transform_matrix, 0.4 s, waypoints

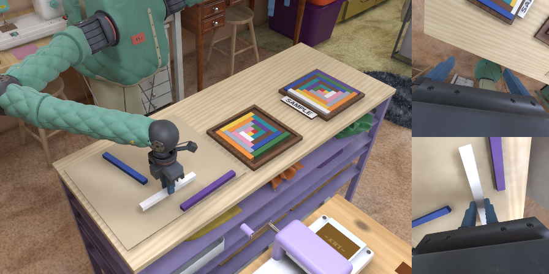R 796 -533 67, 0 1 -100, 98 -18 0, 19. L 630 301 291, 0 0 -100, 0 -100 0, 110. Camera 1384 -1063 983, -47 57 -67, 77 64 0
right matrix: 0.178 0.984 0.000 0.796 0.984 -0.178 0.008 -0.533 0.008 -0.002 -1.000 0.067; gripper: 0.019
left matrix: 1.000 0.001 0.000 0.630 0.001 -1.000 0.000 0.301 0.000 0.000 -1.000 0.291; gripper: 0.110

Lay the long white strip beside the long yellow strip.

right matrix: 0.178 0.984 0.001 0.768 0.984 -0.178 0.006 -0.375 0.006 0.000 -1.000 0.084; gripper: 0.017
left matrix: 1.000 0.001 0.001 0.630 0.001 -1.000 0.000 0.302 0.001 0.000 -1.000 0.291
